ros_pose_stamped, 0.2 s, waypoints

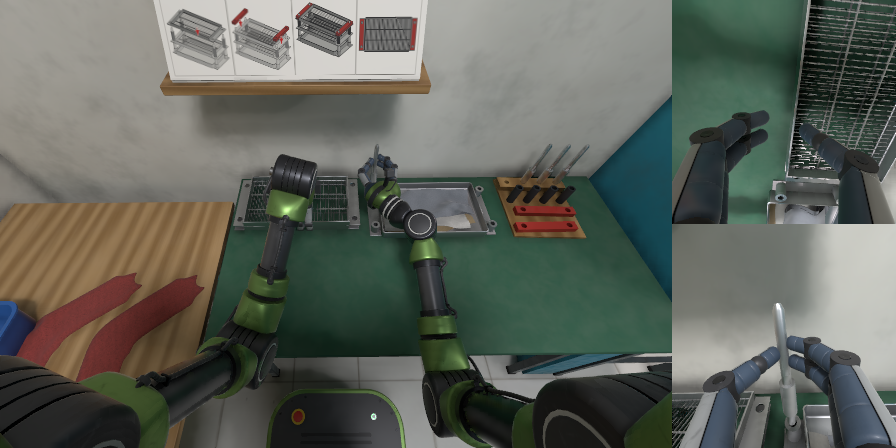R 708 -110 950, 100 6 -1, 6 -100 0, 6, tips 0 -12 144, 12 10 146, -12 11 146. L 574 78 881, 0 0 -100, 100 0 0, 33, tips 0 26 146, 12 -24 146, -12 -25 147. Base. Head 0 55. Camera 106 -1 1518, 57 0 -82, 0 -100 0
right_pose: {position: {x: 0.7078, y: -0.1098, z: 0.9497}, orientation: {x: -0.709, y: -0.023, z: -0.705, w: 0.022}}
right_gripper: {position: 0.0057}
right_thumb: {thumb_x: 0.0000, thumb_y: -0.0123, thumb_z: 0.1444}
right_index: {index_x: 0.0115, index_y: 0.0104, index_z: 0.1459}
right_middle: {middle_x: -0.0115, middle_y: 0.0107, middle_z: 0.1457}
left_pose: {position: {x: 0.5740, y: 0.0775, z: 0.8809}, orientation: {x: -0.708, y: -0.707, z: 0.001, w: 0.002}}
left_gripper: {position: 0.0331}
left_thumb: {thumb_x: 0.0000, thumb_y: 0.0256, thumb_z: 0.1456}
left_index: {index_x: 0.0115, index_y: -0.0244, index_z: 0.1463}
left_middle: {middle_x: -0.0115, middle_y: -0.0248, middle_z: 0.1465}
base: {forward: 0.0000, left: 0.0000, turn_left: 0.000}
head: {pan: -0.001, tilt: 0.959}

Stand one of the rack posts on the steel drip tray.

right_pose: {position: {x: 0.7078, y: -0.1101, z: 0.9478}, orientation: {x: -0.709, y: -0.018, z: -0.705, w: 0.018}}
right_gripper: {position: 0.0000}
right_thumb: {thumb_x: 0.0000, thumb_y: 0.0062, thumb_z: 0.1361}
right_index: {index_x: 0.0115, index_y: -0.0072, index_z: 0.1372}
right_middle: {middle_x: -0.0115, middle_y: -0.0068, middle_z: 0.1370}
left_pose: {position: {x: 0.5740, y: 0.0778, z: 0.8808}, orientation: {x: -0.708, y: -0.707, z: -0.002, w: -0.001}}
left_gripper: {position: 0.0343}
left_thumb: {thumb_x: 0.0000, thumb_y: 0.0263, thumb_z: 0.1455}
left_index: {index_x: 0.0115, index_y: -0.0244, index_z: 0.1464}
left_middle: {middle_x: -0.0115, middle_y: -0.0253, middle_z: 0.1467}
base: {forward: 0.0000, left: 0.0005, turn_left: 0.000}
